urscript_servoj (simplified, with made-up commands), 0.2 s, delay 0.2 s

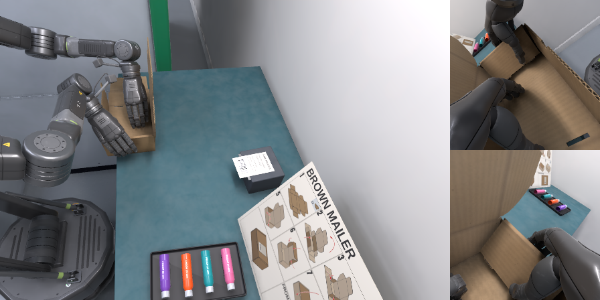R joints 66 -4 -100 83 34 -114 155, 435 32 901, 30 1 -95, 43 -89 13, 58, tips 15 9 125, 21 88 125, 4 74 125, -12 75 122, -28 78 110. L joints 34 33 -32 81 78 -81 -68, 459 187 876, 1 -2 -100, -3 100 -2, 96, tips 15 8 123, 21 -106 124, 4 -106 125, -13 -107 121, -28 -103 103. Torso joints 387. Base. Camera 550 -612 1671, 20 58 -79, 97 -21 9
right: servoj([1.1476, -0.0663, -1.7422, 1.4521, 0.5910, -1.9920, 2.7133])
right: rq_move(101)
right: set_thumb([0.015, 0.009, 0.125])
right: set_index([0.021, 0.088, 0.125])
right: set_middle([0.004, 0.074, 0.125])
right: set_ring([-0.012, 0.075, 0.122])
right: set_little([-0.028, 0.078, 0.110])
left: servoj([0.5991, 0.5747, -0.5656, 1.4146, 1.3673, -1.4214, -1.1844])
left: rq_move(0)
left: set_thumb([0.015, 0.008, 0.123])
left: set_index([0.021, -0.106, 0.124])
left: set_middle([0.004, -0.106, 0.125])
left: set_ring([-0.013, -0.107, 0.121])
left: set_little([-0.028, -0.103, 0.103])
set_torso([0.387])
set_base([0.000, 0.000, 0.0000])

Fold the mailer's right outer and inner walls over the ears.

right: servoj([1.1046, -0.0239, -1.6910, 1.4688, 0.5451, -1.9678, 2.6766])
right: rq_move(108)
right: set_thumb([0.015, 0.008, 0.125])
right: set_index([0.021, 0.089, 0.125])
right: set_middle([0.004, 0.066, 0.125])
right: set_ring([-0.012, 0.067, 0.122])
right: set_little([-0.028, 0.072, 0.110])
left: servoj([0.5954, 0.5735, -0.5786, 1.4052, 1.3493, -1.4222, -1.1829])
left: rq_move(2)
left: set_thumb([0.016, 0.008, 0.122])
left: set_middle([0.005, -0.099, 0.128])
left: set_little([-0.028, -0.104, 0.102])
